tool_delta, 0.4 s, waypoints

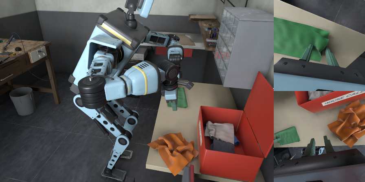R 180 520 793, 26 94 19, -16 24 -96, 30. L 271 658 1228, 11 99 -5, 12 3 99, 44. Base. Camera 672, 0 49 87, 100 0 0

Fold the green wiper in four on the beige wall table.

R500499500499500498500 L500500502500500500456 B500500500
